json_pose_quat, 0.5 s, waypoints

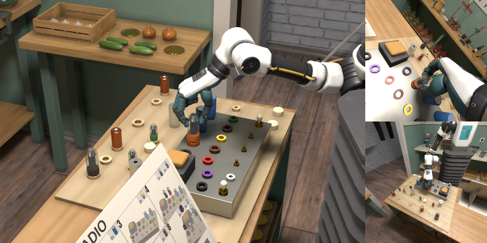R 431 -316 133, 2 3 -100, 100 7 2, 22, tips 15 27 124, 23 65 125, 6 64 125, -10 43 56, -22 42 51. Base. Camera 483 873 882, -2 -85 -53, -100 2 0
{"arm": {"position": [0.431, -0.316, 0.133], "rotation": [0.004, -0.680, -0.733, -0.019], "gripper": 0.022, "thumb": [0.015, 0.027, 0.124], "index": [0.023, 0.065, 0.125], "middle": [0.006, 0.064, 0.125], "ring": [-0.010, 0.043, 0.056], "little": [-0.022, 0.042, 0.051]}, "base": [0.000, 0.000, 0.000]}

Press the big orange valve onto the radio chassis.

{"arm": {"position": [0.428, -0.316, 0.115], "rotation": [0.005, -0.680, -0.733, -0.018], "gripper": 0.008, "thumb": [0.019, 0.054, 0.115], "index": [0.021, 0.049, 0.120], "middle": [0.006, 0.052, 0.120], "little": [-0.021, 0.041, 0.051]}}
